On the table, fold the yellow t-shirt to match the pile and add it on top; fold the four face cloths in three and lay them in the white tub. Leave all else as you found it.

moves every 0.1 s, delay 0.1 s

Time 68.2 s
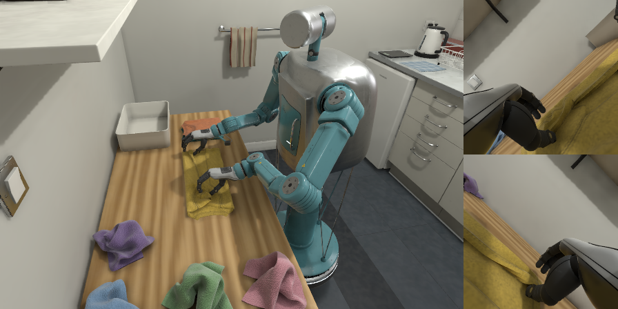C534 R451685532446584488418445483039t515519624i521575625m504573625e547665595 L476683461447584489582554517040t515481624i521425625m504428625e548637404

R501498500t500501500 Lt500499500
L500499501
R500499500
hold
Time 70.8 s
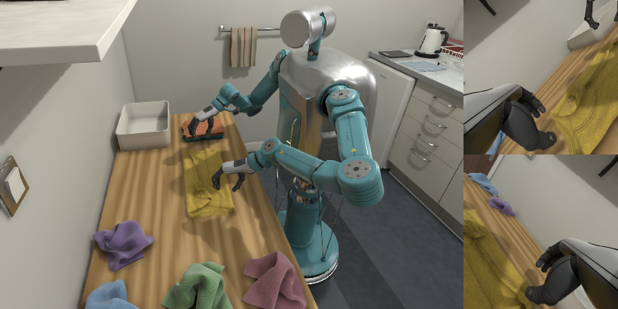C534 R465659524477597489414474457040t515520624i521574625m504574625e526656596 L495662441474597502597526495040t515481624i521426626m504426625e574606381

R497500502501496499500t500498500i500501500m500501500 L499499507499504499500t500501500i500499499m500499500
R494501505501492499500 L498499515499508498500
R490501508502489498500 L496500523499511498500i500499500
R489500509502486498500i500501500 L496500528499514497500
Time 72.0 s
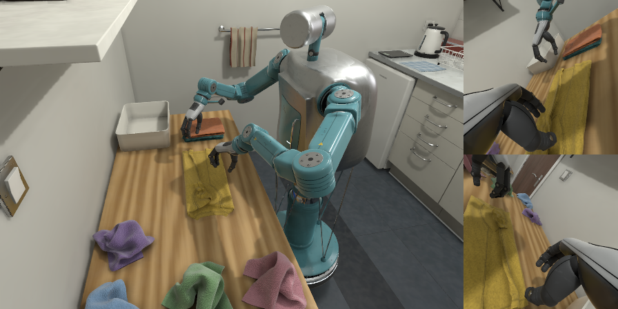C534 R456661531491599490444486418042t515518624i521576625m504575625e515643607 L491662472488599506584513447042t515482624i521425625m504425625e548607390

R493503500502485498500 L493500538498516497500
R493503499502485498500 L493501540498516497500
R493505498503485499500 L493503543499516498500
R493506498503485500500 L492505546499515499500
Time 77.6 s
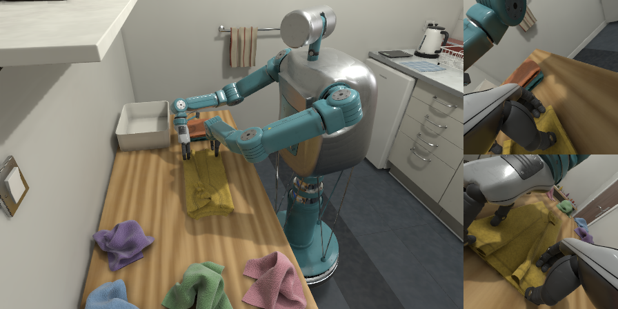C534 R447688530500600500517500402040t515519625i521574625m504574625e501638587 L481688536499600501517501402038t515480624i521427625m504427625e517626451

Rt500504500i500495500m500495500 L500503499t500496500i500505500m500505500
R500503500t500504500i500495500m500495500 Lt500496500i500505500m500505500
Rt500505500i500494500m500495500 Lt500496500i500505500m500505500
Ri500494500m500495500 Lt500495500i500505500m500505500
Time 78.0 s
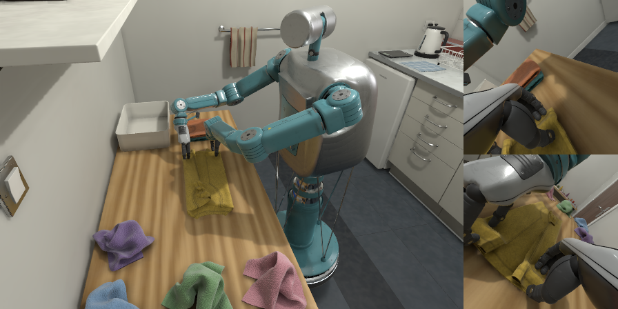C534 R447688530500600500517500402030t515523624i521568626m504568625e501638587 L481688536499600501517501402028t515476624i521432625m504433625e517626451

R500504501t501505500i500494500m500495500 Lt500495500i500505500m500505500
Rt501505500i500494500m500495500 Lt500495500i500506500m500505500
R500503501t501506500i500494500m500495500 Lt500495500i500506500m500505500
Rt500506500i500493500m500495500 Lt500495500i500506500m500505500
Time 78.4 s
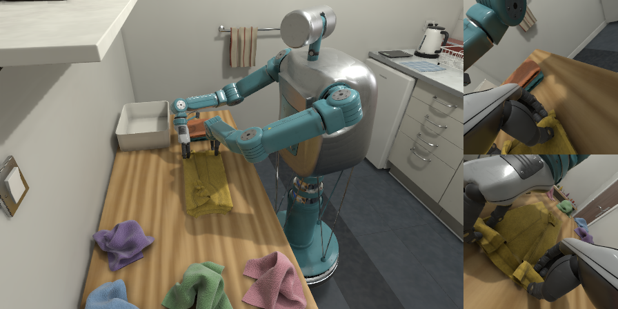C534 R447688530500600500517500402020t515527625i521562626m504562625e501638587 L481688536499600501517501402018t515472625i521438626m504438625e517626451

Rt500506500i500493499m500495500 Lt500494500i500506500m500505500
Rt500506499i500492499m500495500 Lt500494500i500507500m500505500
Rt500507499i500493499m500495500 Lt500493499i500507499m500505500
Rt500507499i500493499m500495500 Lt500492499i500509498m500506499
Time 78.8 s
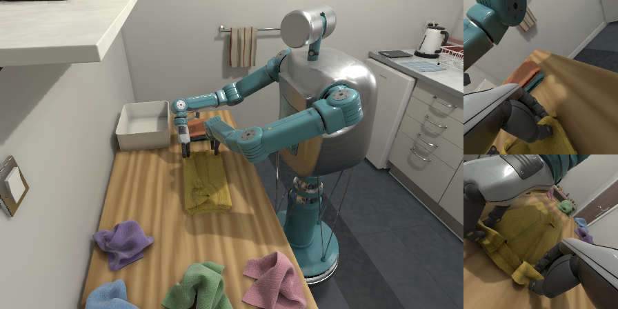C534 R447688530500600500517500402009t515531625i522555626m504556625e501638587 L481688537499600501517501402009t515468625i521443627m504444626e517626451

Rt500502499i499497499m500494499 Lt500496499i500504499m500506499
Rt500502499m500494499 L500503499m500506499
Rm500494499 Lt501487496i499508497m500504498
Rt501511497i499493497m500497498 Lt503472489i498518492m501508495
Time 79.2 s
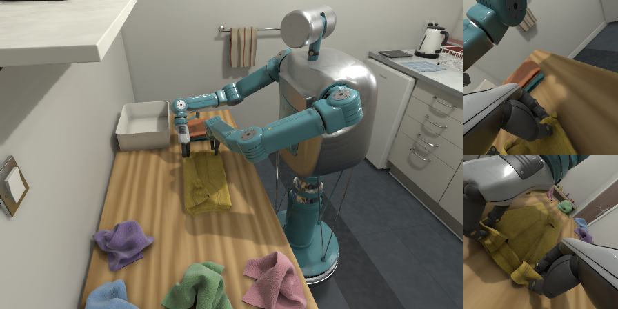C534 R447688530500600500517500402007t515531625i521553626m504552626e501638587 L481688537499600501517501402006t515468626i521446626m504447626e517626451

Rt503527491i498483493m501493496 Lt505459480i497527486m501512492
Rt505540482i498475487m501489493 Lt506456477i495528485m501514492
Rt506542479i500472485m501487492 Li493525486
Li495527485
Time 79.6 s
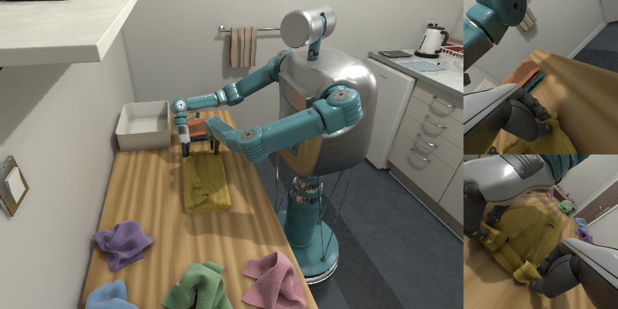C534 R447688530500600500517500402003t514533624i517552625m504551625e501638587 L481688536499600501517501402002t515466625i523449626m503448625e517626451

Rt506541478
Rt506542478i498471484m501486492
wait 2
Ri497471484m501485492
hold
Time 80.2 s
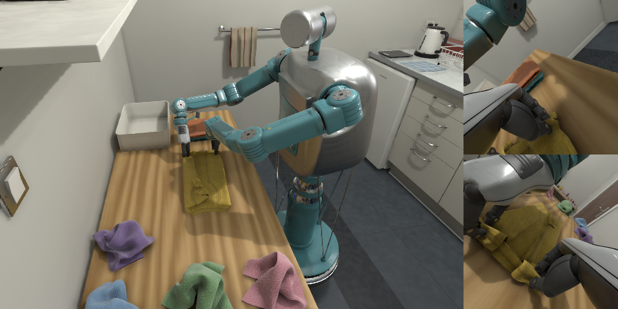C534 R447688530500600500517500402003t515534625i521551626m504551625e501638587 L481688536499600501517501402002t515465625i522449626m506448625e517626451

hold
Rt506543478
Ri496471484
hold
hold
Rm502485491
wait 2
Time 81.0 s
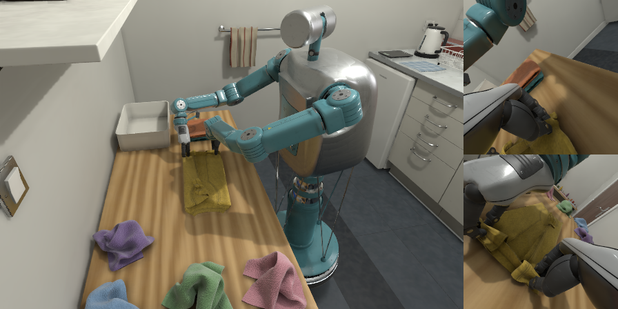C534 R447688530500600500517500402002t515533625i522551626m503551626e501638587 L481688536499600501517501402002t515465625i522449626m506448625e517626451

R500503501
Rm500484491
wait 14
R500499500 L500499498
R500494499502500500500 L500494496501501500500
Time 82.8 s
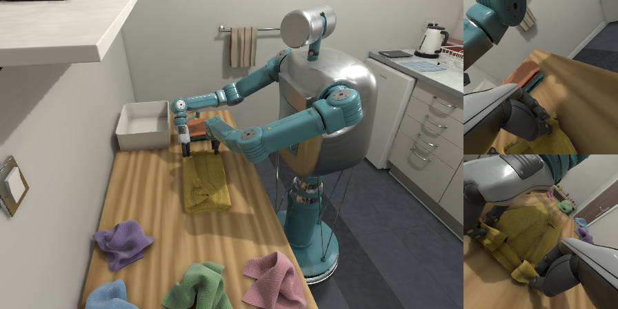C534 R447688530500600500517500402002t516533625i522551626m505551626e501638587 L481688536499600501517501402002t515465625i522449626m506448625e517626451

R500489497t505544477 L500489494502501500500
R500484494503500500500 L501484493503500500500
R500482492503500500500 L501482492503500500500
R501483491503500501500 L501483491503500500500i496528484
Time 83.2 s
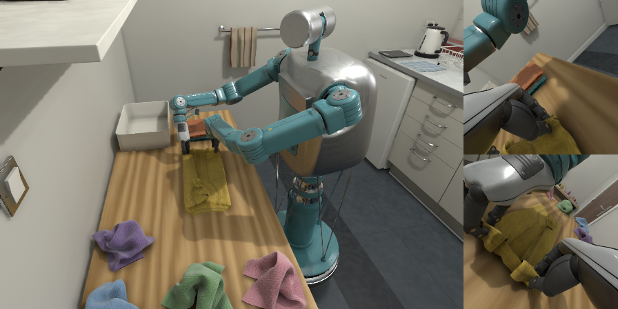C534 R447683528500600504517504402002t516533625i522551626m505551626e500637587 L481683534499600504517504401002t515465625i522449626m506447625e517624447

R501485491504501501500i496471484 L501485490503500500500
R501485490504501501500 L502486489504501500500
R502486489504500500500 L502486488505501501500
R502486488504500500500 L502486487504500501500
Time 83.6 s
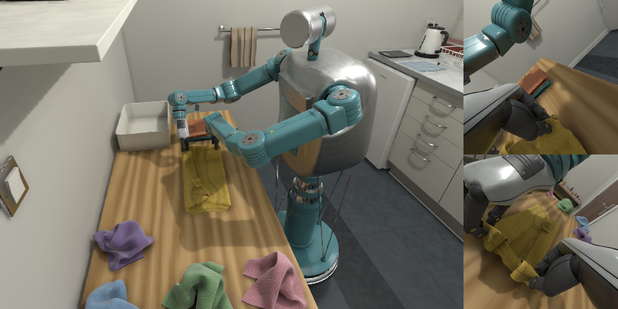C534 R448676525498600510516510402002t515533625i521550626m505551626e498634585 L482676530499600509516509402002t515465625i522448626m506447625e517623440

R502486487504500501500 L502487486504500500500
R502487486505500501500 L502487485504501500500
R503488484505501501500 L503488484504501500500
R502489485504501501500 L503489484504501501500
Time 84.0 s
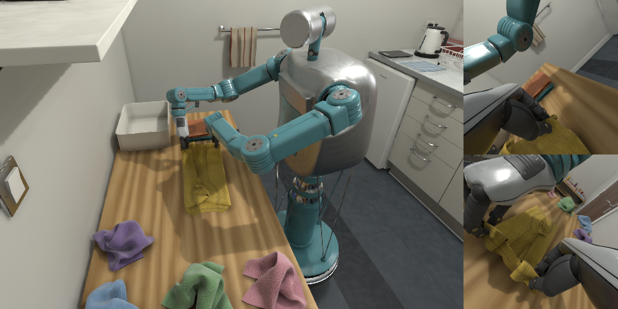C534 R449670519498599516516516403002t515533625i521550626m505550626e495631580 L482670524498599515515515402002t515465625i522448626m506447625e520622431

R502492487503500500500 L502492487504500500500
R501494491502500500500 L502495491503500500500e504498489
Ri496471484
L500499499
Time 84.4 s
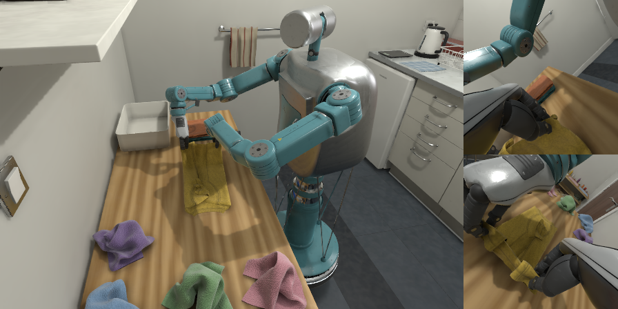C534 R449667514497598520515520403002t515533625i521550626m505550626e494628575 L483667519497598520515520403002t515465625i522448626m506447626e522622424

R500500500
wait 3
B500501500
B501508500
B501520500
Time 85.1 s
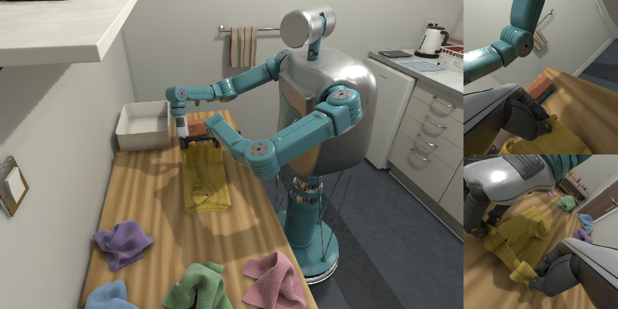C534 R449667514497598520515520403002t515532625i521549625m505550626e494628575 L483667519497598520515520403002t515465625i522448626m506447626e522622424

B502534500
B503545500
L500500498 B503553500
B503558499
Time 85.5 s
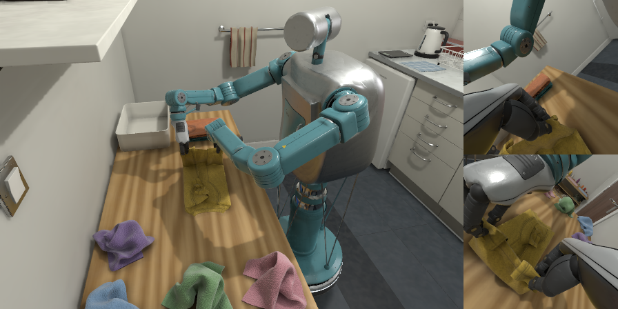C534 R451667501497598520515520403002t515532625i521549625m505550626e496628562 L485667505497598520515520403002t515465625i522448626m506447626e524622411

B503559499
B503557500
B503551500
B503541499
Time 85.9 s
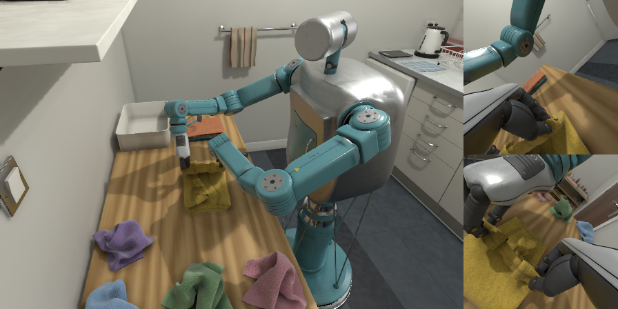C534 R455667475497598520515520403002t515532625i521549625m505550626e500628536 L489667480497598520515520403002t515465625i522448626m506447626e528622385

B502529500
B501516500
hold
hold
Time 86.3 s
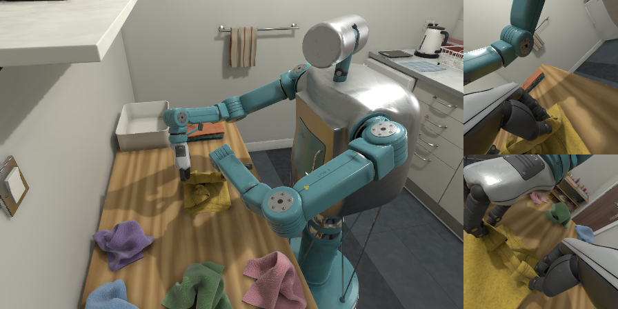C534 R457667461497598520515521403002t515532625i521549625m505550626e502628522 L491667465497598520515521403002t515465625i522448626m506447626e530622371

hold
hold
hold
hold
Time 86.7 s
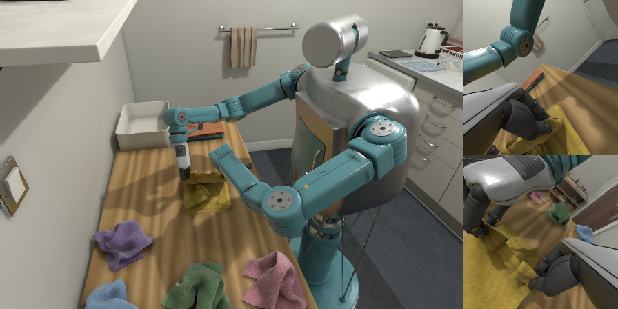C534 R457667462497598520515520403002t515532625i521549625m505550626e502628523 L491667466497598520515520403002t515465625i522448626m506447626e530622372

hold
R501501495502500500500 L501501496502500500500
R502503490504500501500 L502503491504500501500
R502505486505500501500 L502506486505500501500
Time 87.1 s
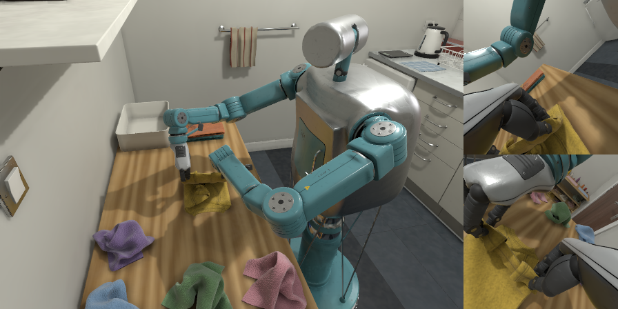C534 R458667460497597522515522404002t515532625i521549625m505550626e501628522 L491667465497598522515522404002t515465625i522448626m506447626e530622371

R502507483506500501500 L502508483507500501500
R503509482507500501500 L503509483507500501500
R503509483508500502500 L503510484507499501500
R502510485508500502500 L502511485508499501500
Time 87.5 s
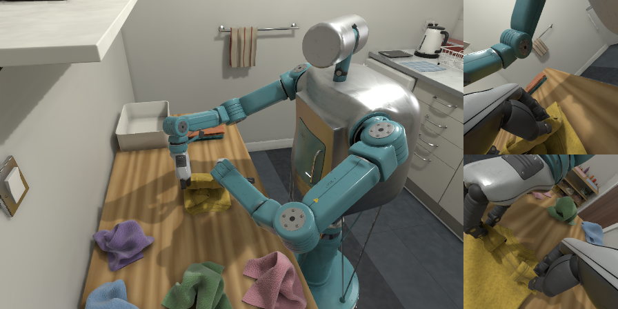C534 R459670454496595531515532406002t515532625i521549625m505550626e501627514 L492670459495595531514531406002t515464625i522448626m506447626e537627364

R502511486508500502500 L502512486508500501500
R502512486508500502500 L502513487508500501500
R502514487508500501500 L502514487508500502500
R502516487508500501500 L502515488508500502500
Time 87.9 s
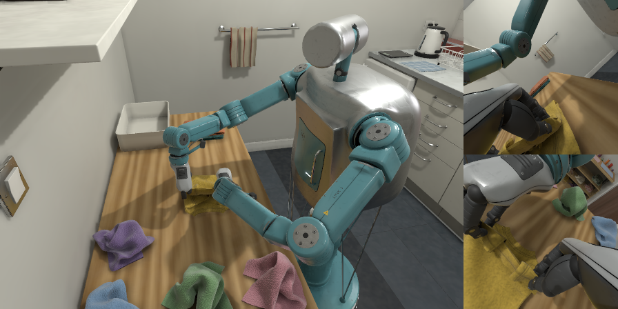C534 R459675448493590543514543411002t515532625i521549625m505550626e501624504 L493675453494590542514543411002t515464625i522448626m506447626e545634360

R501515488507499502500 L502516489508500501500
R501512491506499502500e504491480 L501513491506500501500
R501509495504500501500e502492486 L500509495504500501500
R500505498 L500505498
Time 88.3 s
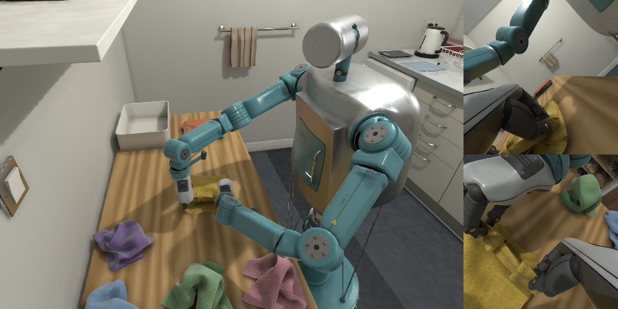C534 R460681444492585552513552416002t515532625i521549625m505549625e504621493 L494681449492586551513552415001t515464625i522448626m506447626e552642360

L500502500501500500500
L500500500
hold
hold
R500500500501500500500
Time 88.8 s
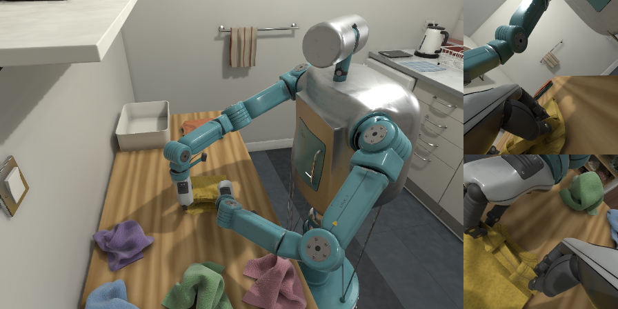C534 R460682444492585552513553416002t515532625i521549625m505549625e504620491 L494682449492585552513553416001t515464625i522448626m506447626e553643360

hold
L500500501
hold
hold
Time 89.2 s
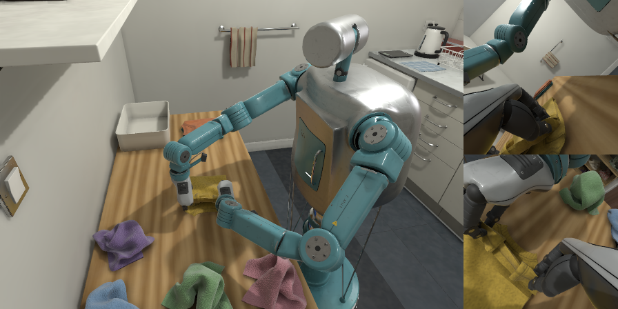C534 R460682444492585553513553416002t515532625i521549625m505549625e504620491 L494682449492585552513553416001t515464625i522448626m506447626e553643360

hold
R500499500498500500500t505541480i497477487m500489493 L500499500498500500500t505463481i497524487m499511493
R500499501496500499500t502520492i499501499m499505498 L500499500497500499500t502485494i499503497m498496498
R500499501496500499500t500492499i500522501m499523501e495500511 L500499500496500499500t500512500i500482501m498479500
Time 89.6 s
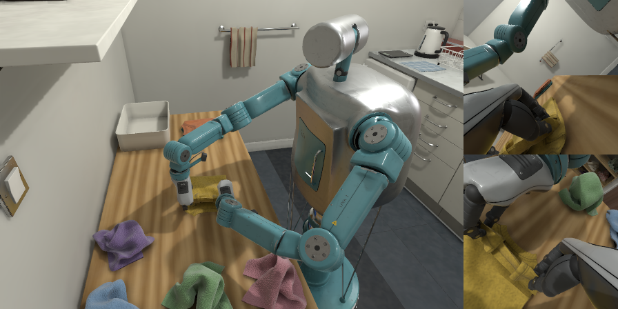C534 R460682444492586551513552415003t515532625i521549625m505550625e504620491 L494681449492586551513551415002t515464625i522447626m506446626e553642360

R500499501496500499500t499479500i500528500m499526501e495498510 L500499500496500499500t500524500i500474500m498475500
R500498500496500499500t499474500i500526498m500522499e497500509 L500498500496500500500t500528500i499475498m499478499
R500499501496500499500t500484500i500514499m500513499 L500499501496500500500t500516500i499486498m499490499
R500499501496500499500t500496500m500505500 L500499501496500499500t500505500i500496499m500498500
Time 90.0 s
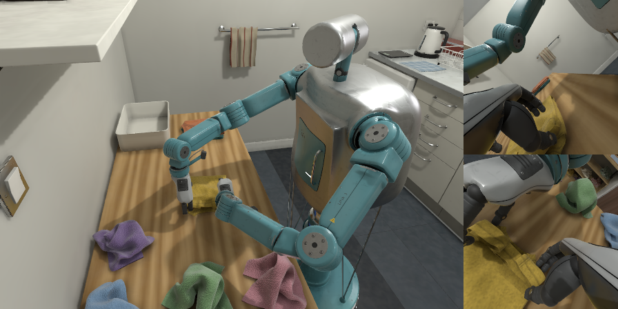C534 R460681444493589546514546412049t515514624i521579625m504578625e502621496 L494681449492589545514546412050t515486624i521421625m504420625e551640359

R500499501496500499500i500500501 L500498500496500499500e493491498
R500499500496500500500i500499500 L500499500496501499500t500499500e493491498
R500499500496500500500 L500499500496500499500
R499499501496500499500 L500499501496500499500
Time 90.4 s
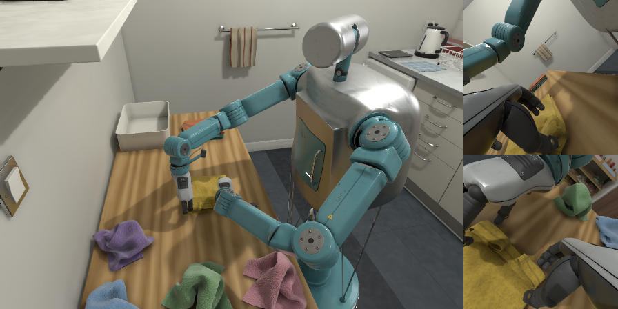C534 R460681444493591540514541410053t515513625i521580625m504581626e502622499 L494681449494591540514540410053t515487624i521420625m504420625e548637359

R499499501496500499500 L500498500496500500500
R500499500496500499500 L500498500496500500500
R500499500496500499500 L500499500496500499500
R500499501496500499500 L500499501496500499500
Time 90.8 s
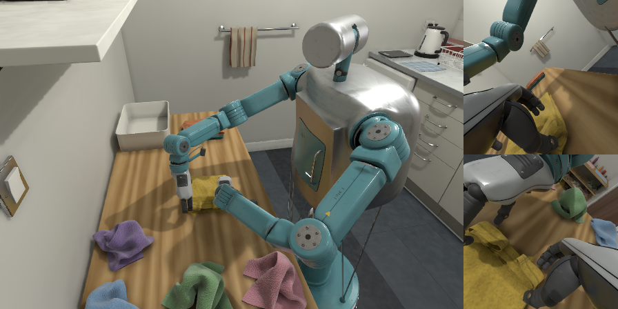C534 R460680444495594535514535407052t515513625i521580625m504581626e501623502 L494680449494594534515535407052t515487624i521420625m504420625e546634358

R500499501496500500500 L499499501497500499500
R500499500497500500500
L500500499499500500500
R500500500
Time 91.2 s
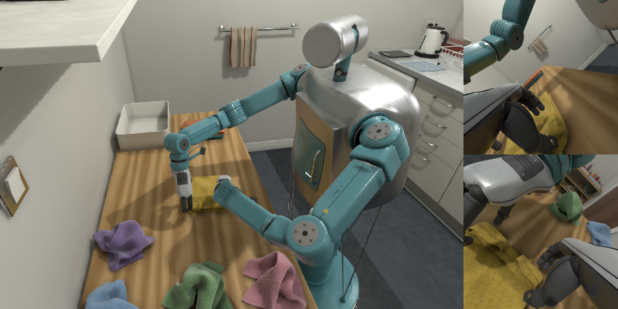C534 R460680444495595530515530406052t515513625i521580625m504581626e501625505 L494680449495595531515531406052t515487624i521420625m504420625e544632359

hold
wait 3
R500501501
hold
hold
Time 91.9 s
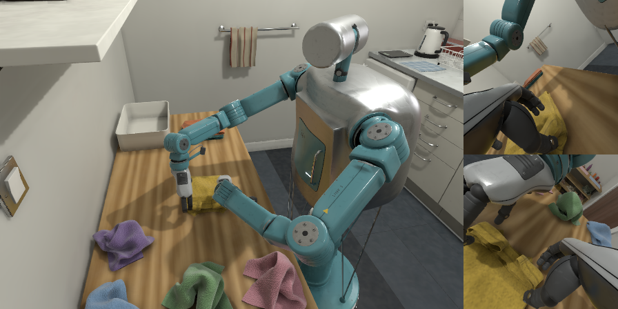C534 R460680444495595530515531406052t515513625i521580625m504581626e501625505 L494680449495595531515531406052t515487624i521420625m504420625e544632359

hold
R500500502498500500500 L500500503498500500500
R500500505495500499500 L499500506495500499500
R500500508493500498500 L499500509492501499500
R500501509491500498500 L500502509490501498500
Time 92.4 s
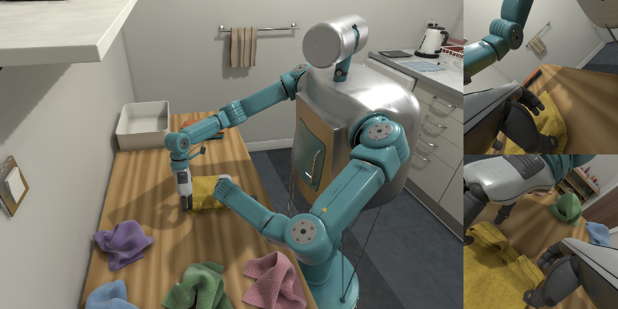C534 R460680445496596527515527405052t515513625i521580625m504581626e501626508 L494680450496596527515528405052t515487624i521420625m504420625e542631360

R500502506490500499500 L500502507490500498500
R500503504490500499500 L500503505490500499500
R500505502490500498500 L500505503490500499500
R500506501490500498500 L500506501490500498500
